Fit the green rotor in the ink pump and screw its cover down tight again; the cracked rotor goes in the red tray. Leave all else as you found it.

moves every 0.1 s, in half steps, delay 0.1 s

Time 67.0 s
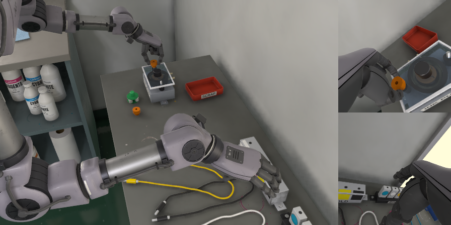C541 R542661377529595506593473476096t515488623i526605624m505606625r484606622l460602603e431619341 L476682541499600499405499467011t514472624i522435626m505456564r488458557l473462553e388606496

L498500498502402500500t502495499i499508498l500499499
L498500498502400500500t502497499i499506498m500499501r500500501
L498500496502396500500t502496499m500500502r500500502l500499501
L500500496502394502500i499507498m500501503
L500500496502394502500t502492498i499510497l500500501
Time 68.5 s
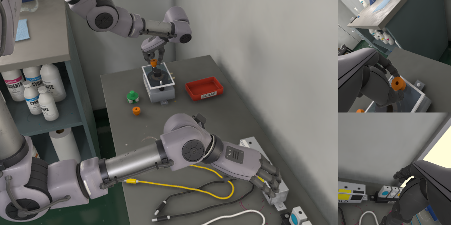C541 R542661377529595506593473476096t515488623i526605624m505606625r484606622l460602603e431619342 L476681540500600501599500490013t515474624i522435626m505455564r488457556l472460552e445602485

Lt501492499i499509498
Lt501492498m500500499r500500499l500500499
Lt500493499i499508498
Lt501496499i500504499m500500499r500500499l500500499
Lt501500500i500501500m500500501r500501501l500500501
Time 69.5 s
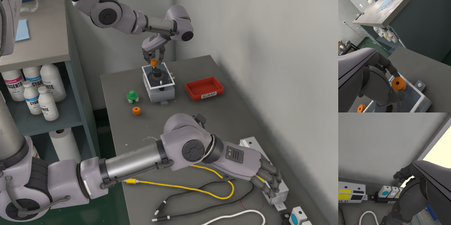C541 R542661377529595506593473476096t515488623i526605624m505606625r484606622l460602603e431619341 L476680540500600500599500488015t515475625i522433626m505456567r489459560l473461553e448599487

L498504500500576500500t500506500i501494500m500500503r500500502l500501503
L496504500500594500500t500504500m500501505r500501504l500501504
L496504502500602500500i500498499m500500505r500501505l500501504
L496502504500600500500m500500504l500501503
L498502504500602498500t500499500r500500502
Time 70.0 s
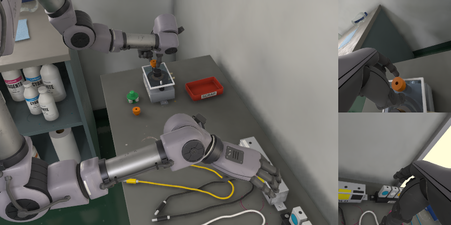C541 R542661377529596506593473476096t515488623i526605624m505606625r484606622l460602603e431619341 L475681540499600500563500422023t515480625i523428626m505457572r489460564l473462558e428612478

L498502504500602498500
L498502504500604498500l500500501
L500502502500594498500
L502500502500574498500
L502500502500550498500
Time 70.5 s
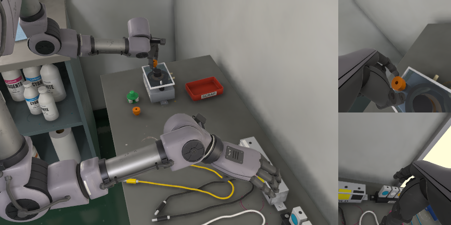C541 R542661377529596506593473476096t515488623i526605624m505606625r484606622l460602603e431619341 L475682541499600500479500402022t515479625i523428625m505456574r489460566l473463560e402616477

L502500502500524498500
hold
hold
Lt500499500
Lt500495500i500504500
hold
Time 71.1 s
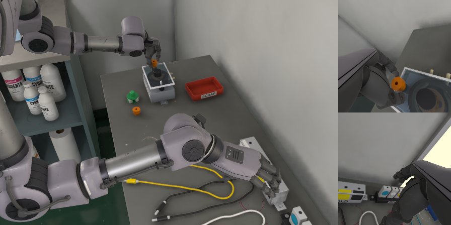C541 R542661377529595506593473476096t515488623i526605624m505606625r484606622l460602603e431619341 L475681541500600501463500407021t516479625i523428625m505456574r489460566l473463560e396615479

L500500500500498500500t500495500i500504500
L500500500500494500500t500496500i500504500
L500500500500488500500t500498500i500501500
L500500500500474500500t500491498i499508498m500500498r500500499l500500498
L500500498500456500500t501484495i499515495m500500497r500500497
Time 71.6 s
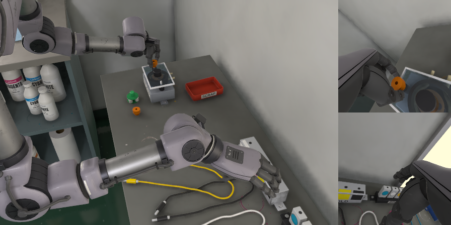C541 R542661377529595506593473476096t515488623i526605624m505606625r484606622l460602603e431619341 L475681541500600500470500405014t515474625i522433625m505456574r489460566l473463560e397615479

L500500498500430500500t502481494i499517494m500500497l500500497
L500500498500410500500t502480494i498518494m500500497r500500497
L502500498500400500500m500500497r500500497l500500498
L502500498500398502500m500500497l500500498
L502498498500398502500t505481494m500500497r500500497l500500498
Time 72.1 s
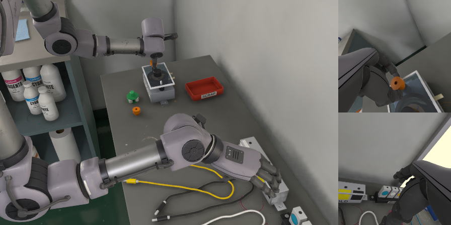C541 R542661377529595506593473476096t515488623i526605624m505606625r484606622l460602603e431619342 L475682540501600500542500409011t513471624i522435625m505456569r489460561l473463556e414616476

L502498498500398502500
L502498498500398502500m500500497r500499497l500499498
L502496500500404502500
L502494500500420502500
L500494500498440500500t504482495m500499498r500499499l500499498
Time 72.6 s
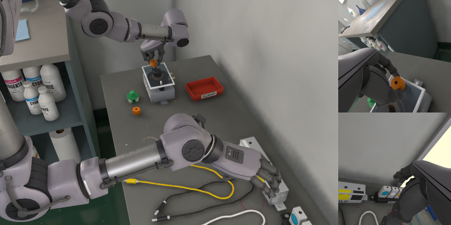C541 R542661377529595506593473476096t515488623i526605624m505606625r484606622l460602603e431619342 L476681540500600501597500477011t514471624i522434625m505456565r488459557l473462553e441605483

L498496498498468500500
hold
Lt503483495r500498499l500499499
L500500500500500500500t503484495i499516494
Li499516495
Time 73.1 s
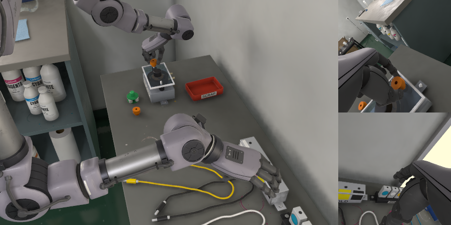C541 R542661377529595506593473476096t515488623i526605624m505606625r484606622l460602603e431619341 L476681540500600500600500497011t515471624i522434625m505455563r488457556l472460551e449598487

L502498500i499515495
L502484502500502500500
L498470502500508500500t503485496
L476462495500518500500
L454460486500528500500
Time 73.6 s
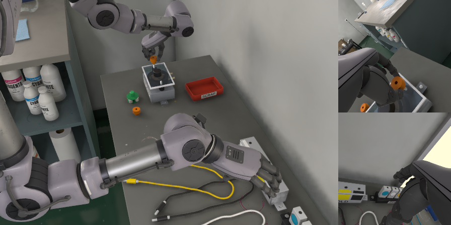C541 R542661377529595506593473476096t515488623i526605624m505606625r484606622l460602603e431619341 L476676540500600500600500493011t515471624i522434625m505455563r488457555l472460551e445601487

L427472479500534500500
L409490475498536500500
L401506472498534502500
L401516472500536502500
L421544479500532500500
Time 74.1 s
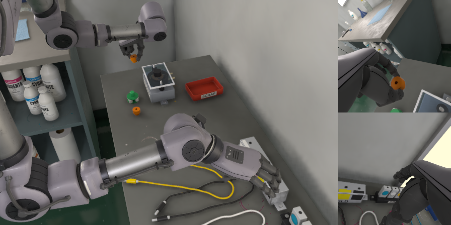C541 R542661377529596506593473476096t515488623i526605624m505606625r484606622l460602603e431619341 L455672534500600500593500463012t515471624i522434625m505455563r488457555l472460551e414614482

L446574486500524500500
L476592493500516500500
L492598496500512500500
L500580498500508500500
L500564498
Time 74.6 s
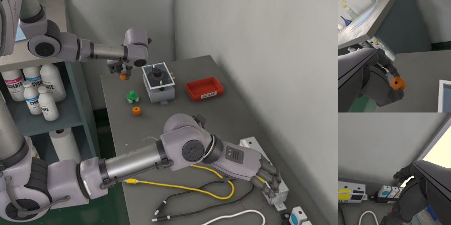C541 R542661377529595506593473476096t515488623i526605624m505606625r484606622l460602603e431619341 L445693531500600500585500447012t515471624i522434625m505455563r488457555l472460551e402616475

L500542500500502498500
L500524500
L500512500
hold
hold
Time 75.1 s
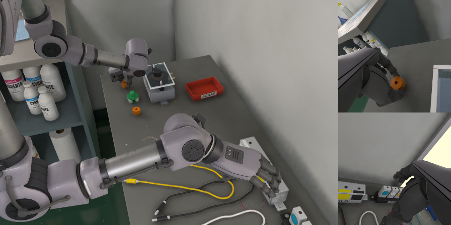C541 R542661377529595506593473476096t515488623i526605624m505606625r484606622l460602603e431619342 L445701531500600500584500445012t515472624i522435625m505455563r488457555l472460551e407617474

hold
Lt503488497i499512497
Lt501495499i499505499
Lt500501500i500499500
hold
Li500499500
Lt500501500
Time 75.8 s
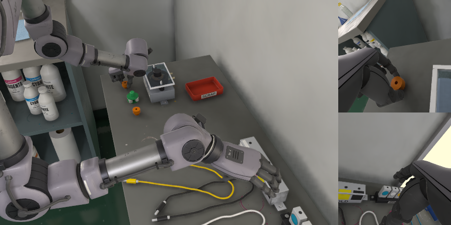C541 R542661377529595506593473476096t515488623i526605624m505606625r484606622l460602603e431619341 L445701531500600500584500445014t515473624i522433625m505455563r488457555l472460551e407617474

Lt500503500i500498500
Lt500508500i501493500m500501503r500501502l500501502
Lt500509500i501491500m500500506r500503506l500501504
Li500494500m500500506r500503506l500501504
Lm500500506r500502506l500501505
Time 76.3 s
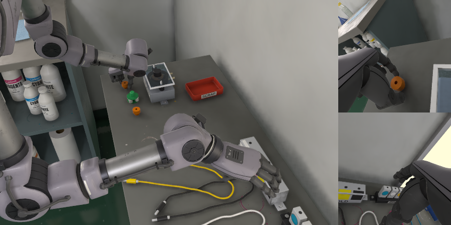C541 R542661377529595506593473476096t515488623i526605624m505606625r484606622l460602603e431619341 L445701531500600500584499445024t515480624i523426625m505456566r488458558l473461553e407617474

Lm500501505r500500505l500501504
L500496500m500501504r500500504l500501504
L500480500
L500458500
L500432502
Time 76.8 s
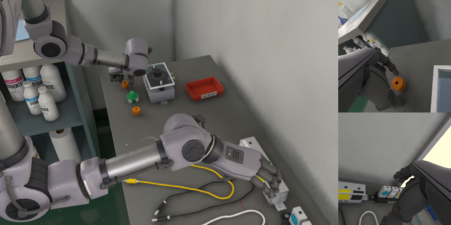C541 R542661377529595506593473476096t515488623i526605624m505606625r484606622l460602603e431619341 L445700531500600500584499446028t515483624i523424625m505457574r489460566l473462559e406617474

L502410502500502500500
L514404499502512498500
L530410495506526496500
L550440490510544492500
L566474488514558487500
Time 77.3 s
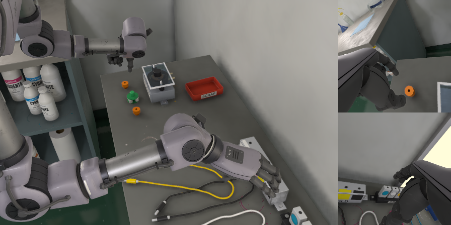C541 R542661377529595506593473476096t515488623i526605624m505606625r484606622l460602603e431619341 L448678531502600502578499438028t515483624i523424625m505457574r489460566l473462559e396616475

L577494485513566482500
L579500487513568480500
L576502489511566478500
L572504489507564478500
L564518492505558480500
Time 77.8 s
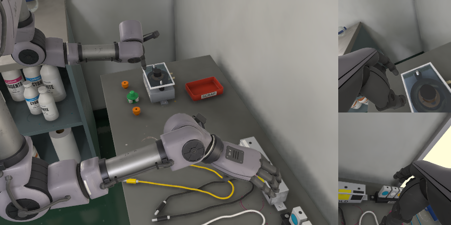C541 R542661377529595506593473476096t515488623i526605624m505606625r484606622l460602603e431619342 L467674528520598507533500406028t515483624i523424625m505457574r489460566l473462559e392618466

L550534494503546484500
L530542495500526490500
L512538498
L502526500
hold
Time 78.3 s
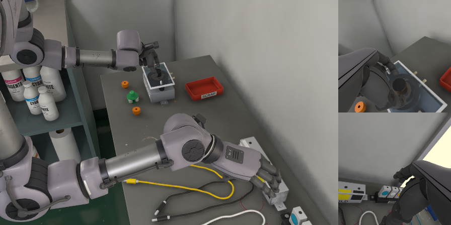C541 R542661377529595506593473476096t515488623i526605624m505606625r484606622l460602603e431619342 L479682526531595500500500400028t515483624i523424625m505457574r489460566l473462559e392618466

hold
hold
Lt500498500i500501500
Lt500495500i499504500
hold
Lt500495500i499504500
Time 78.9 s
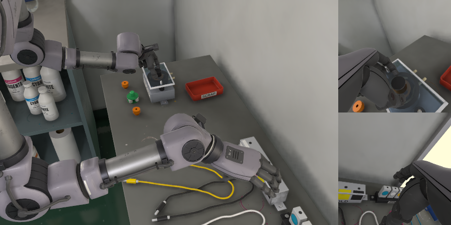C541 R542661377529595506593473476096t515488623i526605624m505606625r484606622l460602603e431619341 L479683526532595500501500400024t515481624i523426625m505457574r489460566l473462559e392618466

Lt500496500i499504500
Lt500496500i499504500
Lt500496500i499504500
Lt500496500i499504500
Lt500498500i500502500
Lt501492498i499508498m500500499r500500499l500500499
Lt502486496i499514495m500500497r500500497l500500497
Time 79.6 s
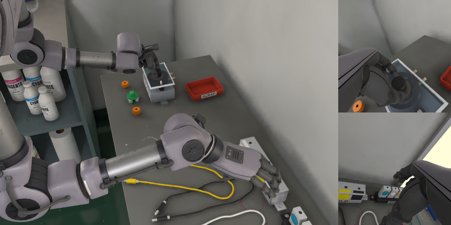C541 R542661377529595506593473476096t515488623i526605624m505606625r484606622l460602603e431619341 L479683526532595500501500400016t515475625i522432626m505457574r489460566l473462559e392618466

Lt502483495i499516494
Lt502483496i499517495m500500497r500500497
L500490500m500500497r500500497l500500498
L500480500m500500497l500500498
L500468500t502483495m500500497r500500497l500500498
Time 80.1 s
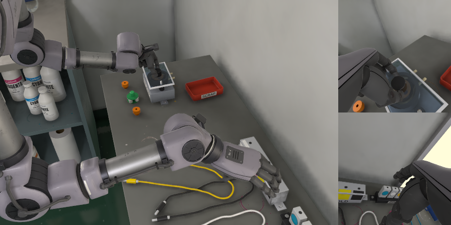C541 R542661377529595506593473476096t515488623i526605624m505606625r484606622l460602603e431619341 L479683526532595500501499400014t514474624i522433625m505457570r489460562l473462556e392618466

L500460498500502500500m500500497l500499498
L507456482500514500500m500500497r500499497l500499498
L513456462500530500500
L518472437500548500500t505484496m500499498r500499498l500499498
L523488419500560498500
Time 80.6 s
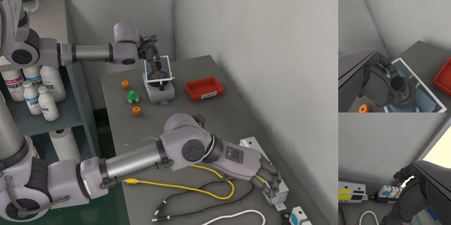C541 R542661377529595506593473476096t515488623i526605624m505606625r484606622l460602603e431619341 L480672522531595497490500400013t513473624i522433625m505457565r488459558l473462553e388617465

L525498411498566498500
L527500411498568500500m500499499r500499499l500499499
L529500411500570500500
L529500411500568498500
L529504411498568498500
